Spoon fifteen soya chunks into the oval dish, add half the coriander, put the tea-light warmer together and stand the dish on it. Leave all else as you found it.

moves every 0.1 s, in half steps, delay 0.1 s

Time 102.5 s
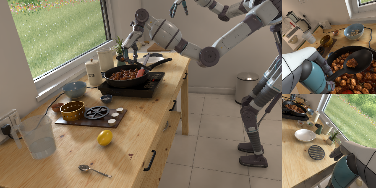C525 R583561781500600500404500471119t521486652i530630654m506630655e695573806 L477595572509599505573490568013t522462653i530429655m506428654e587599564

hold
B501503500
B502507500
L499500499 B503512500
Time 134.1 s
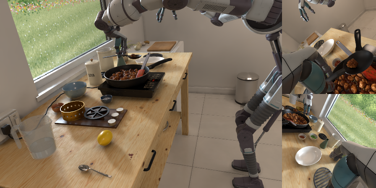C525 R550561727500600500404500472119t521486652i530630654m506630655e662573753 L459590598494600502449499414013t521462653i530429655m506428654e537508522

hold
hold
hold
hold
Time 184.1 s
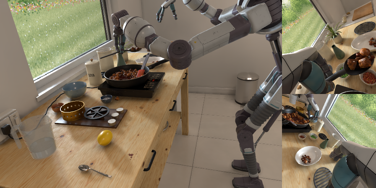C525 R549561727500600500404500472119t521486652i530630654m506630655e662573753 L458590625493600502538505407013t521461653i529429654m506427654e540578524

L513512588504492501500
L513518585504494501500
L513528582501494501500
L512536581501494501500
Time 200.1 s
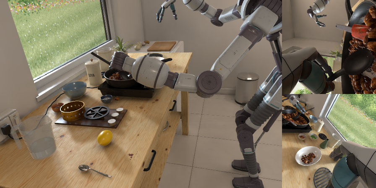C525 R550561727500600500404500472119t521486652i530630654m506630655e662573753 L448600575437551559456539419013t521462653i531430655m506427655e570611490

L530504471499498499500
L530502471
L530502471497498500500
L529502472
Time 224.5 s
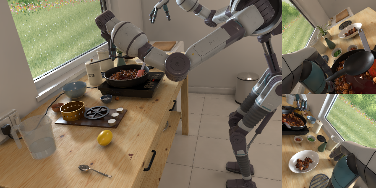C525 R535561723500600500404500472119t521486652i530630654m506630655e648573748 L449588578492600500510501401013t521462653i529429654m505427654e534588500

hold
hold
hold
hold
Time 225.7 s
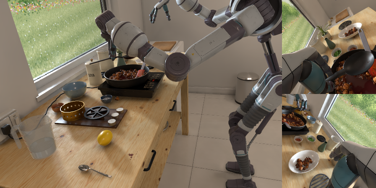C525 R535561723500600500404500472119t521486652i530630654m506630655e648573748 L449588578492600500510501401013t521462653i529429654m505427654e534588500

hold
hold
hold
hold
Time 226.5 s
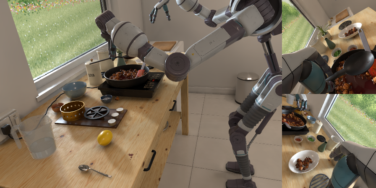C525 R535561723500600500404500472119t521486652i530630654m506630655e648573748 L449588578492600500510501401013t521462653i529429654m505427654e534588500

hold
hold
hold
hold
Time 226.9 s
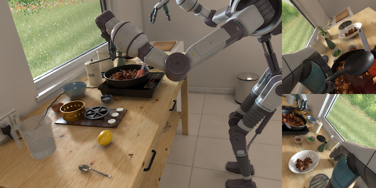C525 R535561723500600500404500472119t521486652i530630654m506630655e648573748 L449588578492600500510501401013t521462653i529429654m505427654e534588500

hold
hold
hold
hold
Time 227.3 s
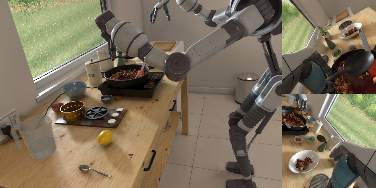C525 R535561723500600500404500472119t521486652i530630654m506630655e648573748 L449588578492600500510501401013t521462653i529429654m505427654e534588500

hold
hold
hold
hold
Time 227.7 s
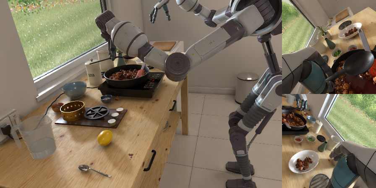C525 R535561723500600500404500472119t521486652i530630654m506630655e648573748 L449588578492600500510501401013t521462653i529429654m505427654e534588500

hold
hold
hold
hold
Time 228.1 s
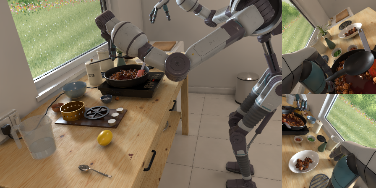C525 R535561723500600500404500472119t521486652i530630654m506630655e648573748 L449588578492600500510501401013t521462653i529429654m505427654e534588500

hold
hold
hold
hold
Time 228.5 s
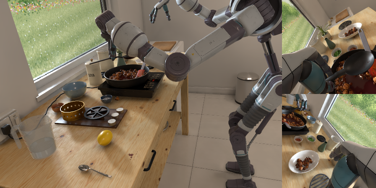C525 R535561723500600500404500472119t521486652i530630654m506630655e648573748 L449588578492600500510501401013t521462653i529429654m505427654e534588500

hold
hold
hold
hold
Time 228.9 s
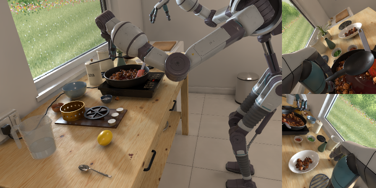C525 R535561723500600500404500472119t521486652i530630654m506630655e648573748 L449588578492600500510501401013t521462653i529429654m505427654e534588500

hold
hold
L500498506504508504500
L497498511507516510500
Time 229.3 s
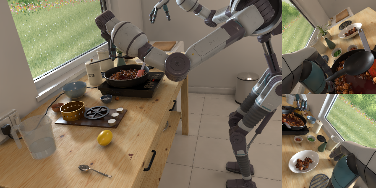C525 R535561723500600500404500472119t521486652i530630654m506630655e648573748 L449587579492600500510501400013t521462653i529429654m505427654e534588500

L497496517510524513500
L497496520512530516500
L498496521514532517500
L497496523514534520500
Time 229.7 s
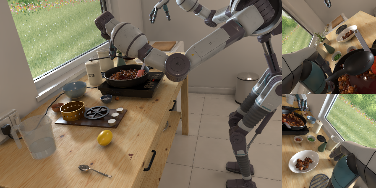C525 R535561723500600500404500472119t521486652i530630654m506630655e648573748 L448587583482598510490509401013t521462653i529429654m505427654e534589502

L497496523514534520500
L495496521514532520500
L495496518515532519500
L495494518517532517500
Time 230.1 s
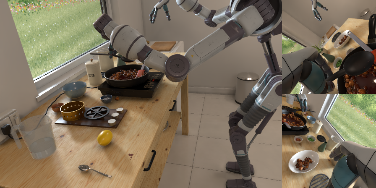C525 R535561723500600500404500472119t521486652i530630654m506630655e648573748 L446586588472593526466515407013t521462653i529429654m505427654e534591505

L497496514518532516500
L497496511521530516500
L497496506524528516500
L499496504525528515500
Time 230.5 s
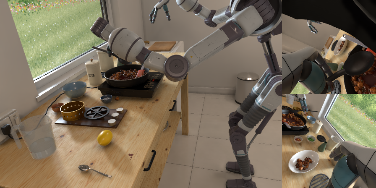C525 R535561723500600500404500472119t521486652i530630654m506630655e648573748 L446584591470584545443522421013t521462653i529429654m505427654e534593509

L497496503525528515500
L496496504525528515500
L497496506525528512500
L497496506525528512500
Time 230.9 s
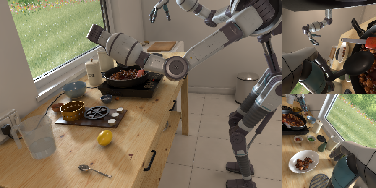C525 R535561723500600500404500472119t521486652i530630654m506630655e648573748 L445583593473570566426529439013t521462653i529429654m505427654e533593514

L496496504525528515500t504483496i500512496m501504499
L496498504525528515500
L497502506522524512500
L497510506518520510500
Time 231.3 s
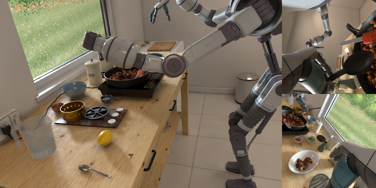C525 R535561723500600500404500472119t521486652i530630654m506630655e648573748 L445581595482554582413530461013t522461653i530429655m506427655e530590520

L497528506507512504500
L496542504499504499500
L496546507493500496500
L496546507490498496500
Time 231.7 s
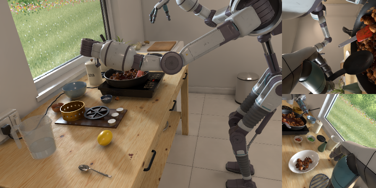C525 R535561723500600500404500472119t521486652i530630654m506630655e648573748 L445588596487549586410530469013t522461653i530429655m506427655e530590523

L494544508490498496500
L496542507492498494500
L497534497
L500526483499498499500
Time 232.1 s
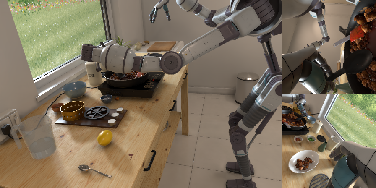C525 R535561723500600500404500472119t521486652i530630654m506630655e648573748 L444597597488555583411532467013t522461653i530428655m506428655e530590525

L502514467504496501500
L505508459506496503500
L505506456
L505504456501498501500
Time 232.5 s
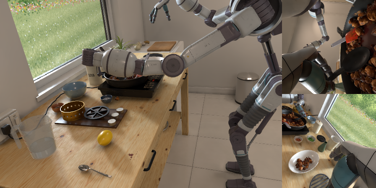C525 R535561723500600500404500472119t521486652i530630654m506630655e648573748 L444600591486553584412532465013t522461653i530428655m506428655e532594519

L505504459
L505502459500498500500e509504463
L503502458499498501500e508498456
L505504456497498500500e509494452
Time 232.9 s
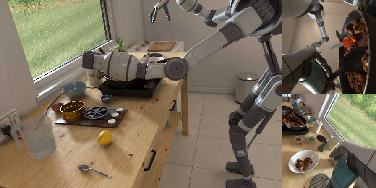C525 R535561723500600500404500472119t521486652i530630654m506630655e648573748 L445600582484553584412531464013t523461653i530428655m506428655e534595512

L505504459497498500500e508496459
L503502463497498500500
L500506480490496501500
L497508497483496500500
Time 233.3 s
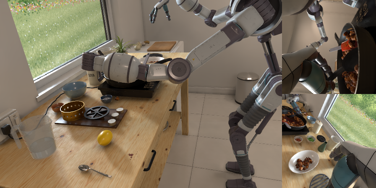C525 R535561723500600500404500472119t521486652i530630654m506630655e648573748 L446601574483555582413530461013t523461653i530428655m506428655e536595505

L499506504t501484495i500514494
hold
hold
L500500500500500500500
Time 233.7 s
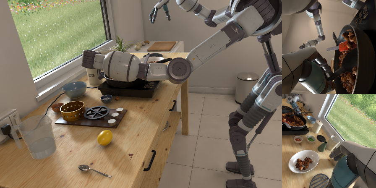C525 R535561723500600500404500472119t521486652i530630654m506630655e648573748 L445603574482560578413528458013t522461653i531429655m506428655e536594505

L500500500
hold
hold
hold
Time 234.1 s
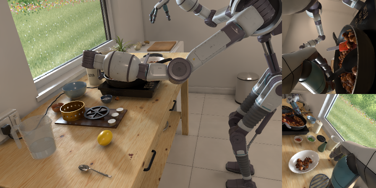C525 R535561723500600500404500472119t521486652i530630654m506630655e648573748 L445603574482560578414528458013t522462653i531429654m506428655e536594505

L499504504489496500500
L497508508480494500500
L496510510476494498500
L497512511476494498500
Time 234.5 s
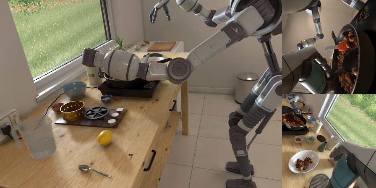C525 R535561723500600500404500472119t521486652i530630654m506630655e648573748 L445604575480567571415524453013t522462653i531429654m506428655e535593504

L496510510475494500500
L497510508475494500500
L497508508475494500500
L498508507472494500500
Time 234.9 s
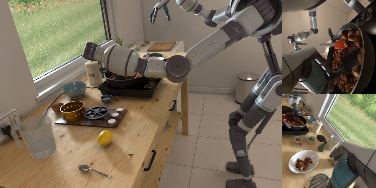C525 R535561723500600500404500472119t521486652i530630654m506630655e648573748 L444607576478579557417516446013t522462653i531429654m506428655e534591505

L498506507472494500500
L498506507472496500500
L497506508472496500500
L497502511472496500500
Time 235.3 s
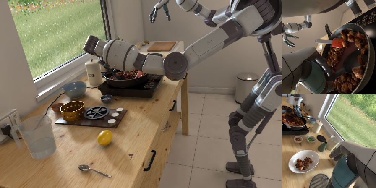C525 R535561723500600500404500472119t521486652i530630654m506630655e648573748 L444609577476589539419504441013t522462653i531429654m506428654e531587507

L497492517473496495500
L497480523473498493500
L495468524475498491500e470440535
L495460518476500490500e468426531
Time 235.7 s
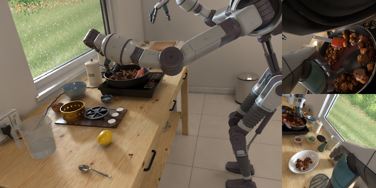C525 R535561723500600500404500472119t521486652i530630654m506630655e648573748 L443607580479595521421495439013t522462653i531429654m506428654e526579513

L496448510478500486500e468414531
L497444506480498483500e471412534
L497448503483492486500e480424525
R500498500 L499456501489488489500e489444511
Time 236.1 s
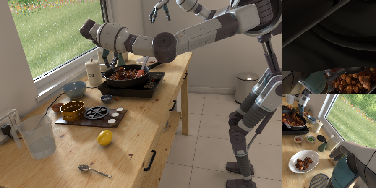C525 R535561723500600500404500472119t521486652i530630654m506630655e648573748 L442597582488599505421494439013t522462653i531429654m506428655e521561520

L504474499494480491500e499472484
L507488493499472496500e506498460
L509492492501468499500i499512496m500504498
L509496492503466500500
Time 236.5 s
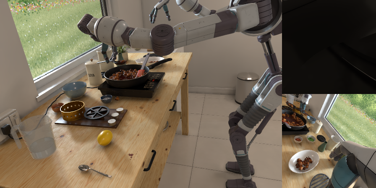C525 R535561723500600500404500472119t521486652i530630654m506630655e648573748 L443592581493600500432495427013t522462653i531429654m506428655e521559514

L509496494503466500500
L507496496503468500500
L507494496504468499500
L510498493504466499500
